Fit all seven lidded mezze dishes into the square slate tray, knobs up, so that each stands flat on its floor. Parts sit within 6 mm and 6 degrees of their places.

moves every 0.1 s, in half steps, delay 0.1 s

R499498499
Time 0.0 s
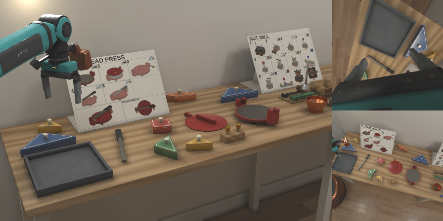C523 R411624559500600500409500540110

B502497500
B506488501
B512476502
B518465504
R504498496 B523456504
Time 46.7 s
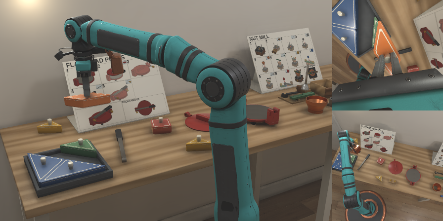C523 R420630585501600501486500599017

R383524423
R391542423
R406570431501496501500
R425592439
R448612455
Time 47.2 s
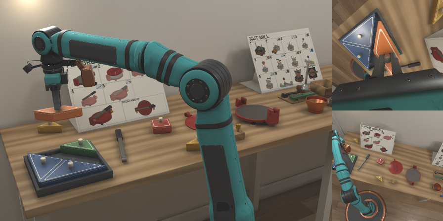C523 R399641571501600501483499599017

R467622470499498501500
R482612484
R492592491
R497556497500498500500
R500526497
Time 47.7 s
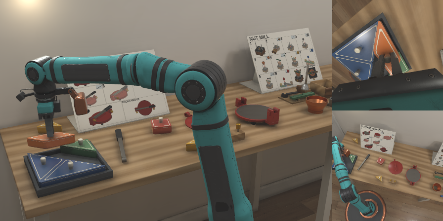C523 R394662567500600500482500598017

hold
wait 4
R501498499
hold
hold
hold
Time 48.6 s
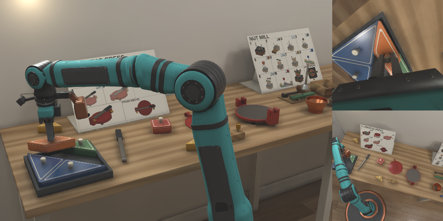C523 R394663567500600500482500598017

R500498497
R500502497
R500506497
R503508497
R503510497
R503510497
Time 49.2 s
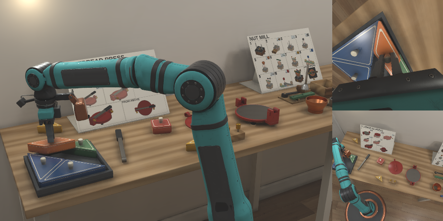C523 R394665567500600500482500598017

R500512497
R500512497
R501512499
R501512499
R501512499
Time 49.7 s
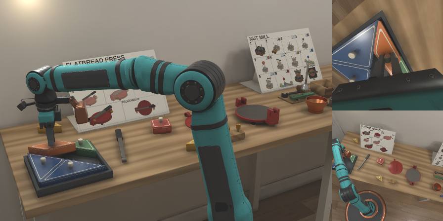C523 R394668567500600500482500598017

R501512499
R501510499
R500510500
R499510499
R499512499
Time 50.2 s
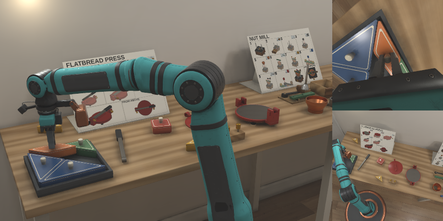C523 R394671567500600500482500598017

R500510497
R501508499
R501504499
hold
hold
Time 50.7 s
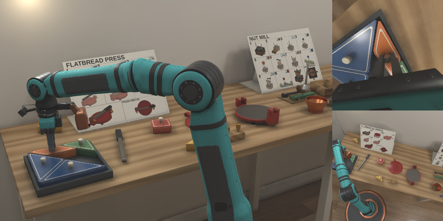C523 R394673567500600500482500598017

R501500499500500500529
hold
hold
R502498496
hold
hold
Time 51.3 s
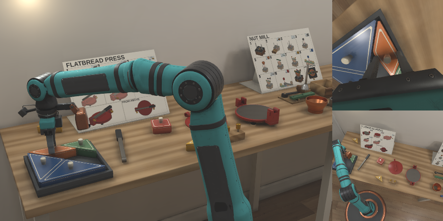C523 R394674567500600500482500598046

hold
R501466499
R510436499500498500500
R539412504500494500500
R575412510500488500500
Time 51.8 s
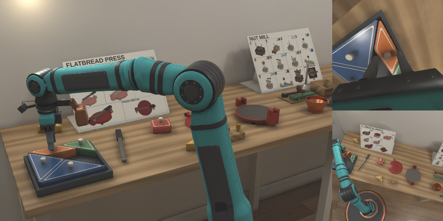C523 R396666567500600500481500598046

R610430516501486501500
R631452518501484501500
R642474518500484500500
R645486519501482499500
R646494520501482499500
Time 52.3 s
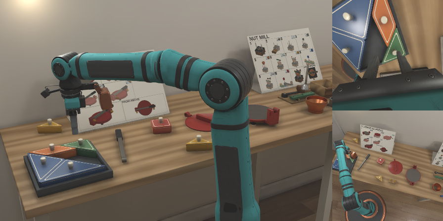C523 R421657572499600500470500595046

R648496521501482499500
R648498521501484499500
R648498521501484499500
R648498519501484499500
R649498520500484497500
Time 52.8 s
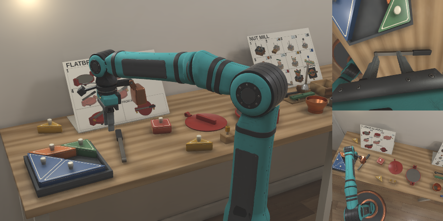C523 R450657576499600500458499591046

R649498520500484497500
R648498521501482499500
R648498521501482499500
R648498521501482499500
R648498521501484499500
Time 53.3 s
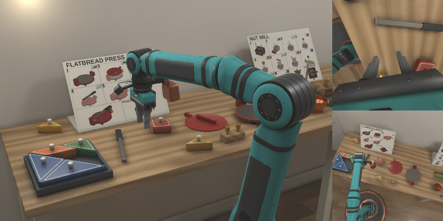C523 R480657581499600500447500585046

R648500521501484499500
R648500521501484499500
R646506520500484497500
R642518521500484497500
R632534519502484496500
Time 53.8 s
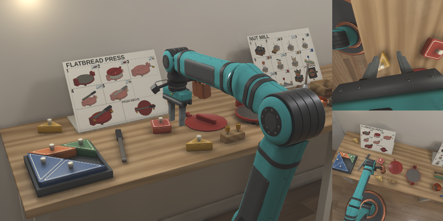C523 R510658585499600499438500578046

R605548517503486497500
R572556510503488497500
R539542504
R517524501
hold
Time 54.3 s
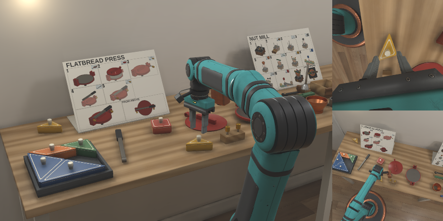C523 R525667588499600500432499573046

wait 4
R499500499
hold
hold
R499498499
hold
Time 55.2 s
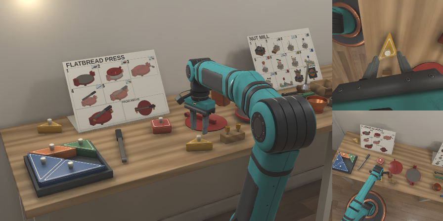C523 R525667588500600501432500573046

hold
R499518499
R499538499
R500550497
R500546497
R500530497
R499514499500500500500
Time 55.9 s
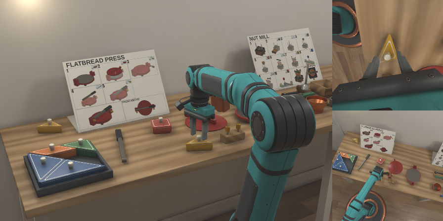C523 R525675588500600500432500573046

hold
R500500497500500500460
R500498497500500500460
R500498497500500500462
hold
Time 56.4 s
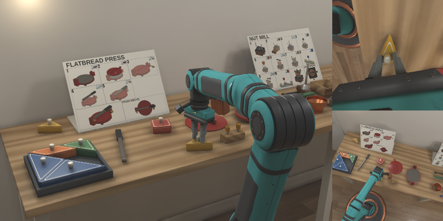C523 R525676588500600500432500573017

hold
hold
R499466499
R499432499500496500500
R490396495500482500500
R475378488500466500500
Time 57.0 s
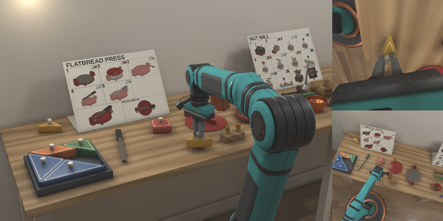C523 R524668588500600500430500572017

R444388475500446500500
R412410461500434500500
R386440450499426501500
R372464444499424501500
R366482441499422501500
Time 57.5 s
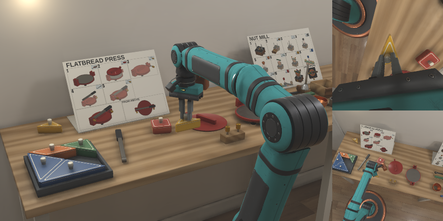C523 R507651581501600501406500534017

R362492439499422501500
R362496439499422501500
R362498439499422501500
R362500439499422501500
R362500439499422501500
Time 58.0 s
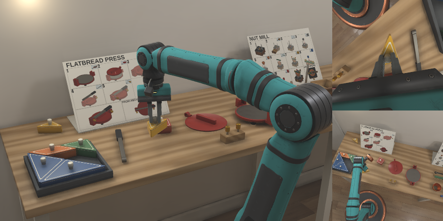C523 R480650569501600501402501480017

R361500438497422503500
R361502438497420503500
R362506439499420501500
R364512441499422501500
R369528444499424501500
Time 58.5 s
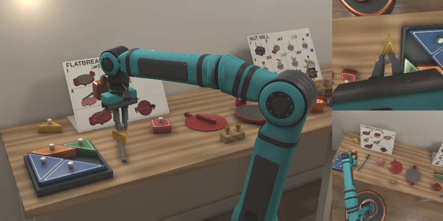C523 R452651557501600501428501431017

R383546447499428501500
R418564461499444501500
R454570477499464501500
R483552491499482501500
R496528496
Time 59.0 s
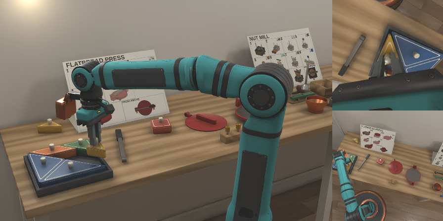C523 R436662551501600500458500409017

hold
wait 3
R501498499
hold
R504498499
hold
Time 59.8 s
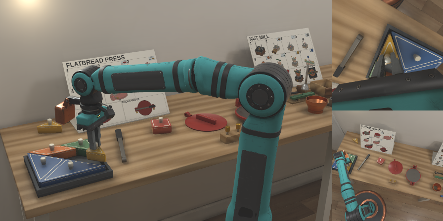C523 R436663551501600500458500409017

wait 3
R500498497
hold
R499502496
R500506497
R500510497
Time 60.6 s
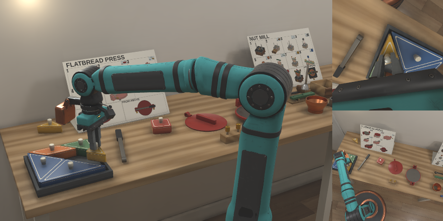C523 R436664551501600500458500409017

R501512499
R501512499
R503512497
R502512496
R503512494
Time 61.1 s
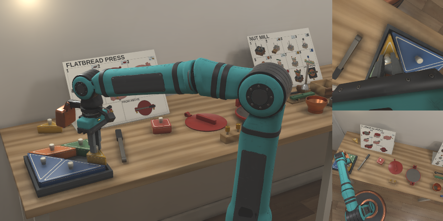C523 R436667551500600500458500409017

R503512494
R503512497
R503512497
R503512497
R503512497
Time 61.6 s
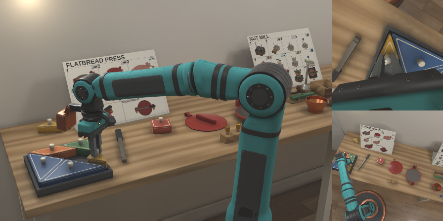C523 R436670550501600500458500409017

R503512497
R503512497
R502510496
R502508496
hold
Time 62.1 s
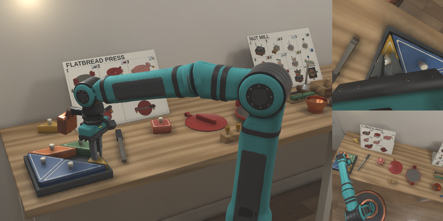C523 R437673550500600500458500409017

hold
R501498499501500501529
R501500499
hold
R501498499500500500500
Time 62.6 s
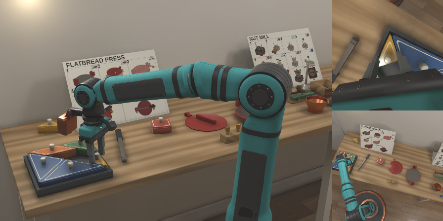C523 R437674550500600500458500409046

hold
hold
R500494497
R500470497
R497442503500498500500
R481420523500494500500
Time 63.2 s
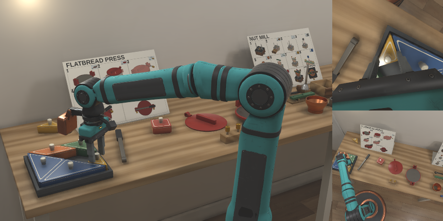C523 R436671550500600500458500409046

R463416548500490500500
R440432574500486500500
R427452592500484500500
R420474602500484500500
R416486607500484500500
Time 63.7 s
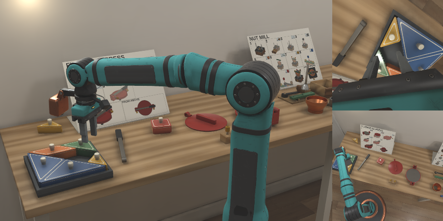C523 R427658562500600500466500406046

R416494607500484500500
R416496607501484499500
R415498608503484500500
R415498608501484501500
R416500607501484501500
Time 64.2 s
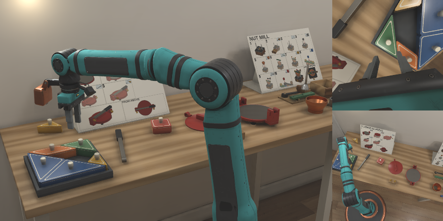C523 R409657585500600500477500403046

R416498607500484500500
R416500607500484500500
R416500607501484501500
R415504606501484501500
R417508604501484501500
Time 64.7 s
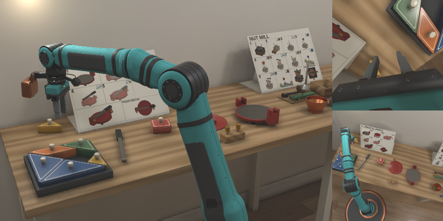C523 R392657607500600499488499401046

R420522602501484499500
R426534593501486499500
R443548571501488501500
R463552548501490501500
R484538523
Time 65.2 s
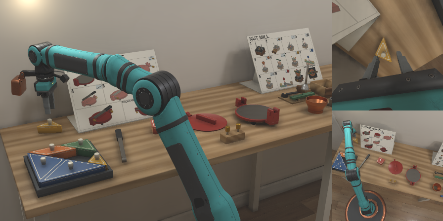C523 R376663626500600499498499400046

hold
hold
R500500497
hold
R500498497
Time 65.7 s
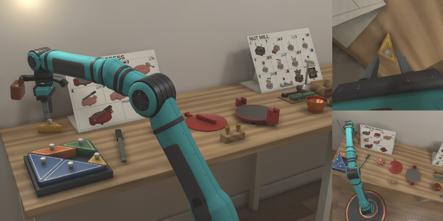C523 R375667628500600500501500400046

hold
hold
R500494497
hold
hold
hold
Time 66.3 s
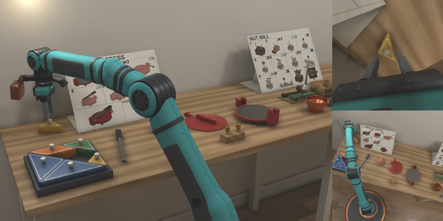C523 R375667628500600500501500400046

hold
R501518499
R501538499
R501550499
R501546499
R503530497
hold
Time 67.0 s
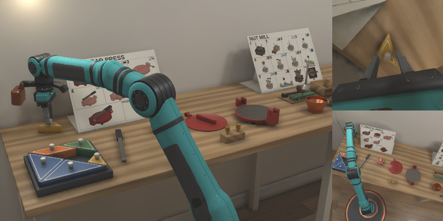C523 R375675629500600500501500400046

hold
R500498497500500500460
R500496497500500500460
R500496497500500500464
hold
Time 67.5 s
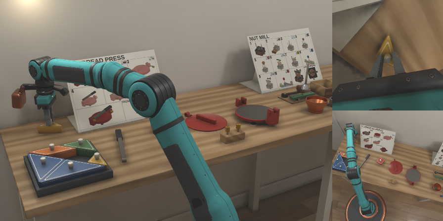C523 R375676628500600500501500400017

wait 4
R501464499
R503432497500502500500
R505404493500518500500
R506394486500538500500
R513402469500560500500
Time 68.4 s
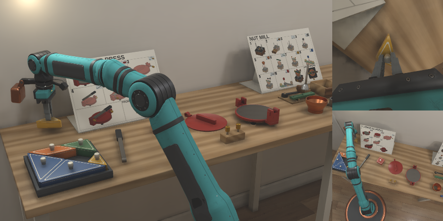C523 R375666628500600500496500400017

R522416453500574500500
R529436435500582500500
R536452424500584500500
R537468417501584499500
R539476412501586499500
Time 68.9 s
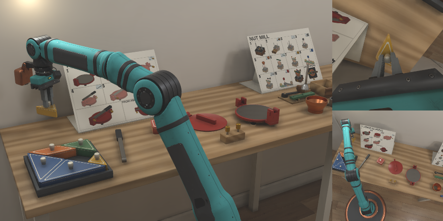C523 R380652618500600499445499416017

R540484411500586500500
R540490411500586500500
R542494410500586500500
R540496411500586500500
R542496410500588500500
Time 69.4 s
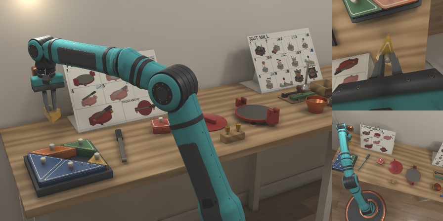C523 R388650600500600500407500463017

R542496410500586500500
R542496410500586500500
R540496411500586500500
R540498411500586500500
R540502411499586499500
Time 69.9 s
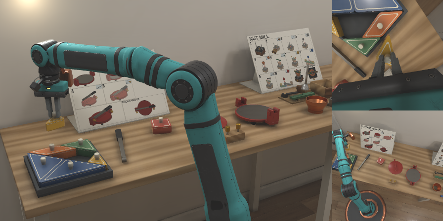C523 R396650582499600500403499524017

R540508411499586499500
R542512412499588499500
R539524418500588500500
R533538426500584500500
R523554449500564500500
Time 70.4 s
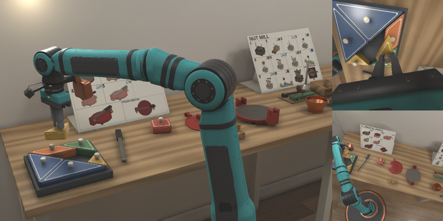C523 R404653565500600500435499576017

R513560469499542499500
R508546488499522499500
R503526494
hold
hold
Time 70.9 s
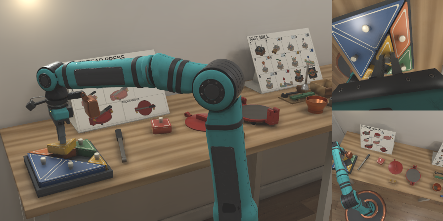C523 R406663560500600500456500590017

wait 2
R500498497501500499500
R501500499503502497500
R501504499
R501508499
R501510499
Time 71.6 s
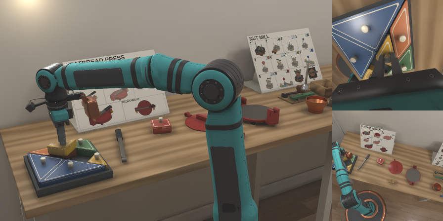C523 R406664560502600501457500590017

R502510496
R500512497
R500512497
R499512499
R499512499
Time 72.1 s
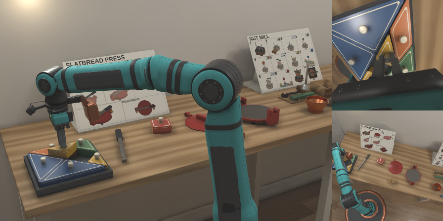C523 R406667560502600501457500590017

R499512499
R500512497
R500512497
R497510497
R497510497
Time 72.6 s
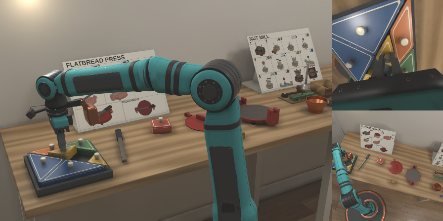C523 R405670560502600501457500590017

R497512497
R499512499
R500510497
R501506499
hold
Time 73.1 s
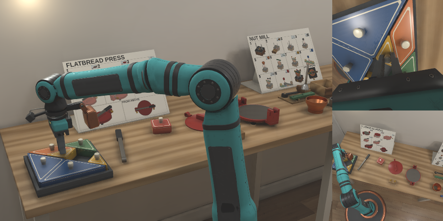C523 R405673560502600501457500590017

hold
hold
R500500497500500500529
hold
hold
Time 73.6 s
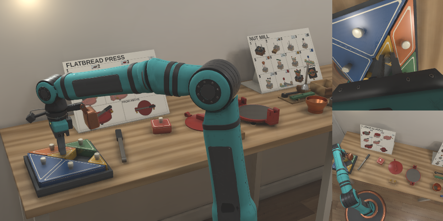C523 R405673560502600501457500590031

hold
hold
hold
R503464500
R508434503501498501500
R532412522501496501500
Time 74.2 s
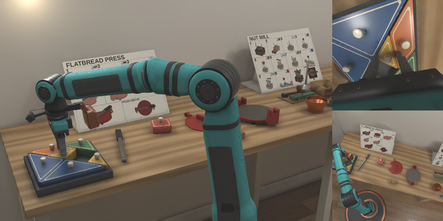C523 R405670560502600501457500590046

R560412545501494501500
R586432570500494500500
R603454585500494500500
R611476591500494500500
R615488592500492500500
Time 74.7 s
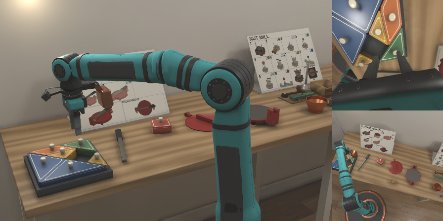C523 R421657574501600501453500588046

R618494592500492500500
R618498592501492499500
R617498594501494499500
R617498594501494499500
R617498594501492499500
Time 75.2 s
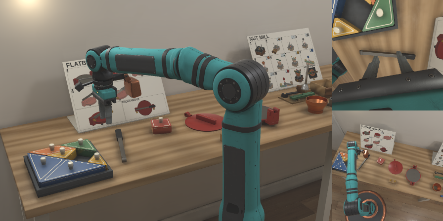C523 R444656593500600500448500586046

R617498594501492499500
R617498594503492500500
R617500594501494501500
R617502594500494500500
R615508592501494499500
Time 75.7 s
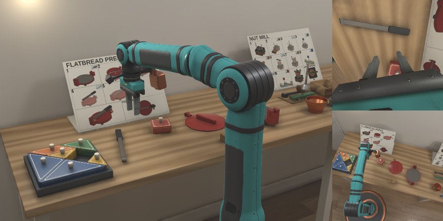C523 R468657613499600500444500583046

R614520591501492499500
R607532584501492499500
R585548566
R558556545501496499500
R530546524
